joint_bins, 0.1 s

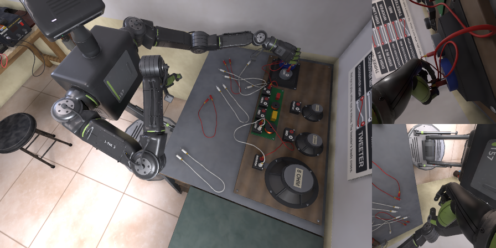R joints 79 12 -56 122 97 -93 -115, 292 85 218, 32 76 -57, -68 -23 -70, 10, tips 17 29 106, 18 65 107, 6 44 74, -10 40 66, -21 39 60. L joints 58 31 -13 35 72 -28 -120, 763 506 91, 74 55 -39, -62 78 -7, 0, tips 17 -35 107, 21 -55 109, 6 -45 63, -11 -43 56, -22 -42 51. Torso joints 302. Base. Camera 567 -359 807, -24 40 -88, 93 36 -9

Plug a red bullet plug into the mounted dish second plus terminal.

128 128 128 128 128 128 128 28 128 128 128 128 128 128 128 128 128 128 128 128 128 128 128 131 127 129 124 130 128 124 1 128 130 129 128 127 129 128 128 128 128 128 128 128 128 128 128 128 128 128
